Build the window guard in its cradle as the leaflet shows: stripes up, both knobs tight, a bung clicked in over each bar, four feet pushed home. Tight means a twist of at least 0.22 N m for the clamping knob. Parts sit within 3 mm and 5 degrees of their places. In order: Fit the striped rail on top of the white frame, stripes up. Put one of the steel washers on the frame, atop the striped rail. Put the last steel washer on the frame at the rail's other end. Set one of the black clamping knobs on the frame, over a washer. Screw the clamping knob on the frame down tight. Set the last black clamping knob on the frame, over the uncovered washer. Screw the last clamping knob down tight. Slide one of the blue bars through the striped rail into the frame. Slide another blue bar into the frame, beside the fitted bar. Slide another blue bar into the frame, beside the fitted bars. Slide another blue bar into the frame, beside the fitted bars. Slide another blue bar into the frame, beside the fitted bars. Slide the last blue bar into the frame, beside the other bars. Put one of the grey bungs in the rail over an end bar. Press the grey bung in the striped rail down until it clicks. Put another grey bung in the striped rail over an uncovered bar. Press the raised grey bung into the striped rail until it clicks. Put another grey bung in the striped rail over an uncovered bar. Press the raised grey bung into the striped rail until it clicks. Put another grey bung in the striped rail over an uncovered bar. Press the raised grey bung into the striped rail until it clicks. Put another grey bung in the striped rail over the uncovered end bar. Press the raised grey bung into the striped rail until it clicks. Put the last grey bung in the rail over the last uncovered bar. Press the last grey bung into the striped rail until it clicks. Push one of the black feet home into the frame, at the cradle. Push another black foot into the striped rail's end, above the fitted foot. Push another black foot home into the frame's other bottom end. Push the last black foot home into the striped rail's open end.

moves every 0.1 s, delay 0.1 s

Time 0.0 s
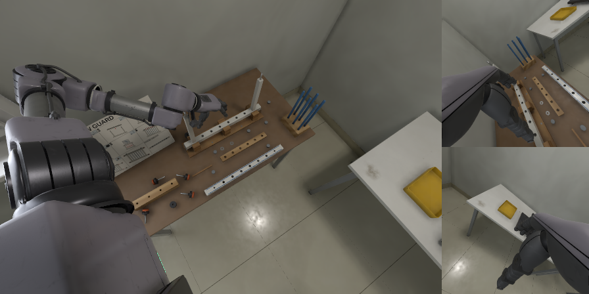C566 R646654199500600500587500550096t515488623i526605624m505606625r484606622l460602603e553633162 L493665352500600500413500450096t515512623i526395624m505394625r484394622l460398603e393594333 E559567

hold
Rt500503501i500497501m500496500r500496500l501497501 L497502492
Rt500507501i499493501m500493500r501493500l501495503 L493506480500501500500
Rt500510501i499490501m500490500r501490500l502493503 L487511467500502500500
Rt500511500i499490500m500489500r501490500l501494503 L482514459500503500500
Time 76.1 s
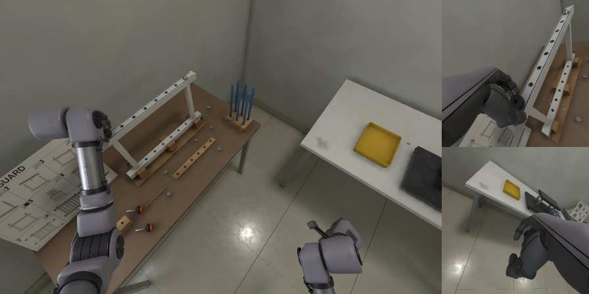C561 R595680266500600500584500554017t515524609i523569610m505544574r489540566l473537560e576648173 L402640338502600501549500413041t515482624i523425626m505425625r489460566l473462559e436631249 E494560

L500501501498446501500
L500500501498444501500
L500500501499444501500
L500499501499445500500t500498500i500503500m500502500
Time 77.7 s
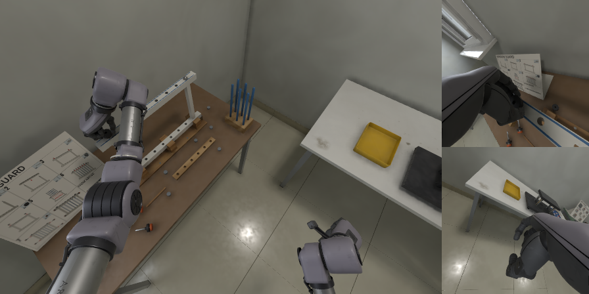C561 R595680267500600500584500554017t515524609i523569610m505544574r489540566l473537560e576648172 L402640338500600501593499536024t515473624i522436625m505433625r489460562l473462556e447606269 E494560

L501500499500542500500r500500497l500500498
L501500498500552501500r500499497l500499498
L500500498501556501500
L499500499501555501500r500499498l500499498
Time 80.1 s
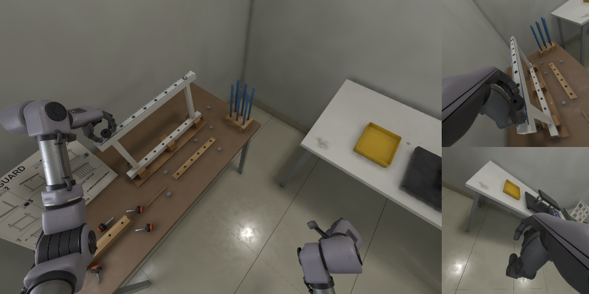C561 R595680266500600500584500554017t515524609i523569610m505544574r489540566l473537560e576648173 L402640337501600500488501401042t515482624i523424625m505425625r489460563l473462557e421627247 E494560

L501500501500445500500
L501500501500444500500r500500502
L501501501499445500500l500500501
L501500501499445500500
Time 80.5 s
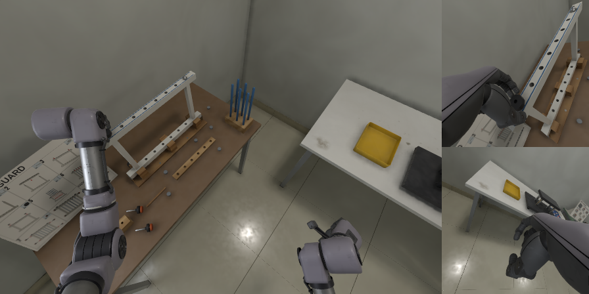C561 R595680266500600500584500554017t515524609i523569610m505544574r489540566l473537560e576648173 L402640337502600501553500415041t515481624i523425625m505425625r489460566l473463559e437631249 E494560

L500500502499445501500
L500500501499445501500
L500500501499445500500
L500500501499446500500t500498500i500503500m500503500
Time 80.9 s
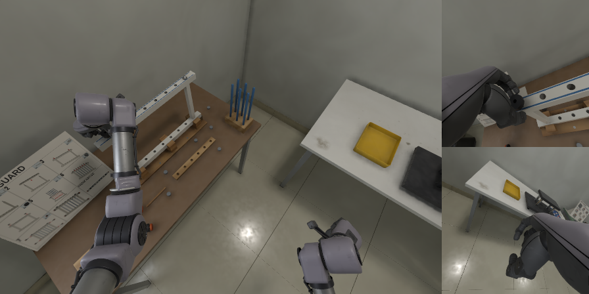C561 R595680266500600500584500554017t515524609i523569610m505544574r489540566l473537560e576648172 L402640338502600502599499486041t515481624i523425625m505425625r489460566l473463560e447623259 E494560

L500500501498445500500t500496500i500505500m500505500
L500499501498454500500t500496500m500505500
L499498500499474501500t500496500i500505500m500505500
Lt500497500i500505500m500502500
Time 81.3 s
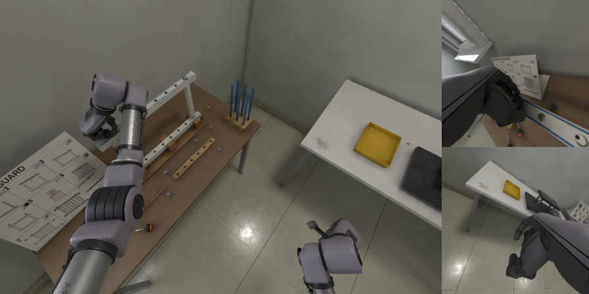C561 R595680267500600500584500554017t515524609i523569610m505544574r489540566l473537560e576648172 L402640338500600501593499537031t515477624i522431625m505431626r489460566l473463560e447606269 E494560

Lt500497500i500505500m500500499
Lt500497500i500505500m500499500
Lt500496500i500499500
hold
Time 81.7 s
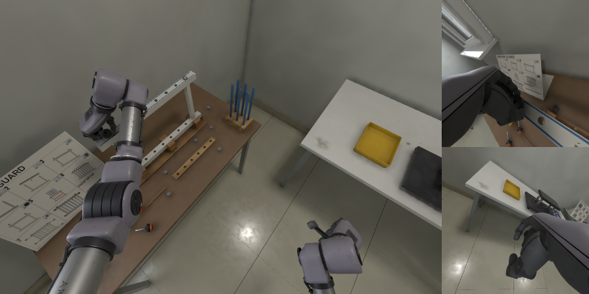C561 R595680267500600500584500554017t515524609i523569610m505544574r489540566l473537560e576648172 L402640338500600501593500537028t515475624i522433626m505430625r489460566l473463560e447605269 E494560

L501501499t500492498i499506498m500504498r500500499l500500499
L501501500500508500500t501482494i499514496m500510496r500500497l500500498
L501501500500528500500t502478493i499516496m500512496l500500497
L501500500500546500500t501481494i499513496m500509497r500500497
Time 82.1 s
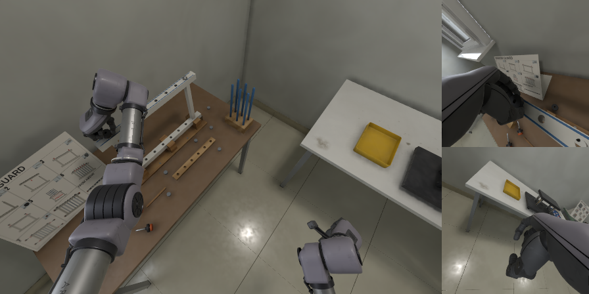C561 R595680267500600500584500554017t515524609i523569610m505544574r489540566l473537560e576648172 L402640338501600501599499514024t515472624i522434625m505432624r489460563l473463557e447611267 E494560

L501500499500554501500t502480494i499514496m500510497r500500497l500500498
L501500499500556501500t502477492i499515495m500511496l500500498
L500500499501555501500t503473491i499516495m500512496r500500497l500500498
L500499499501555500500t503472490i499517495r500499497l500500498
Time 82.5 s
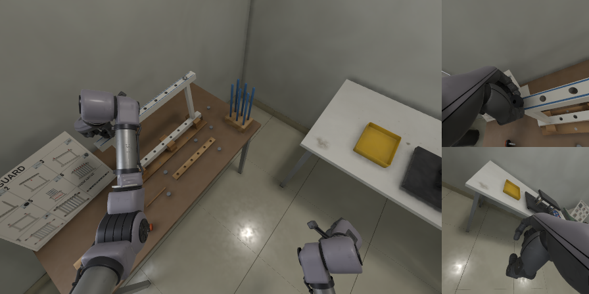C561 R595680267500600500584500554017t515524609i523569610m505544574r489540566l473537560e576648173 L402640338500600501580500440024t515472624i522435625m505433625r489460560l473463555e445627255 E494560

L500499499500555500500l500499498
L499499499500555501500m500513495r500499498l500499498
L499499499501555500500
L499499499501554500500r500499498l500499498
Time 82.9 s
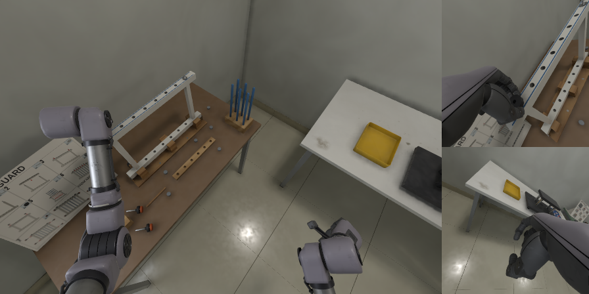C561 R595680266500600500584500554017t515524609i523569610m505544574r489540566l473537560e577647172 L403640337500600500515501401023t515472624i522435626m505433625r488459557l473462553e432631248 E494560

L498499499500555500500
L498499500500556500500
L498499500500554499500
L499499500500554499500t502482495i499510497m500507498r500499500l500499500
